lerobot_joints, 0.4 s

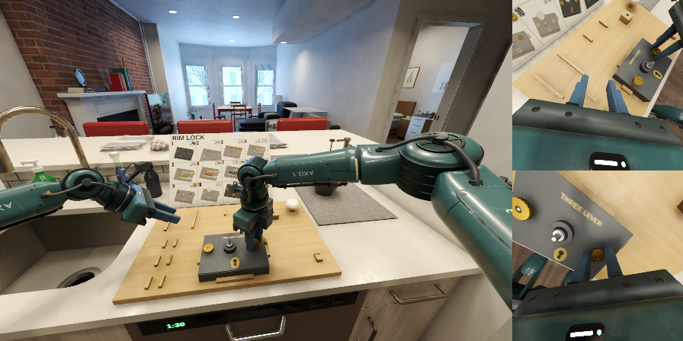R joints 106 18 -111 86 -73 76 15, 490 -53 976, 0 0 -100, 75 -66 0, 26. L joints 96 55 -97 94 -64 46 -33, 563 168 1033, 34 -63 -69, -88 -48 0, 34. Torso joints 397. Base. Camera 121 -11 1359, 90 -11 -41, -13 -99 0
{"right_j1.pos": 106.5, "right_j2.pos": 18.0, "right_j3.pos": -110.7, "right_j4.pos": 86.3, "right_j5.pos": -73.0, "right_j6.pos": 75.8, "right_j7.pos": 15.0, "right_grip.pos": 23, "left_j1.pos": 96.0, "left_j2.pos": 54.7, "left_j3.pos": -97.3, "left_j4.pos": 93.6, "left_j5.pos": -63.7, "left_j6.pos": 46.1, "left_j7.pos": -32.5, "left_grip.pos": 31, "t1.pos": 397.3, "forward.pos": 0.0, "left.pos": 0.0, "turn_left.pos": 0.0}

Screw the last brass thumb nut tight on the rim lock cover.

{"right_j1.pos": 110.6, "right_j2.pos": 16.6, "right_j3.pos": -116.2, "right_j4.pos": 86.7, "right_j5.pos": -68.3, "right_j6.pos": 72.1, "right_j7.pos": 64.4, "right_grip.pos": 0, "left_j1.pos": 96.1, "left_j2.pos": 54.8, "left_j3.pos": -97.3, "left_j4.pos": 93.7, "left_j5.pos": -63.8, "left_j6.pos": 46.1, "left_j7.pos": -32.4, "left_grip.pos": 31, "t1.pos": 396.6, "forward.pos": 0.0, "left.pos": 0.0, "turn_left.pos": 0.0}
